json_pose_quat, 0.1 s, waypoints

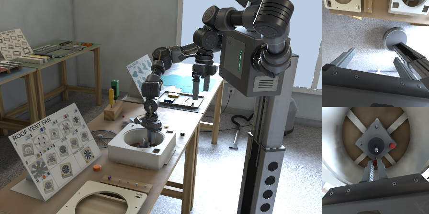R 521 -54 59, -1 0 -100, 50 -87 0, 13. L 399 317 456, 0 0 -100, -61 -79 0, 110. Base. Camera 807 1464 878, -20 -91 -38, -98 20 3
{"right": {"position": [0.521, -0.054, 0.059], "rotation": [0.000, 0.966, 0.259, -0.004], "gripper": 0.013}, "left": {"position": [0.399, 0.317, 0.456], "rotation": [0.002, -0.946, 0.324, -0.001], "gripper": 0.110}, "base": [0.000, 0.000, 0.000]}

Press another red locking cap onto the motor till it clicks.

{"right": {"position": [0.521, -0.055, 0.056], "rotation": [0.001, 0.967, 0.255, 0.000], "gripper": 0.000}, "left": {"position": [0.398, 0.316, 0.456]}, "base": [0.000, 0.000, -0.001]}
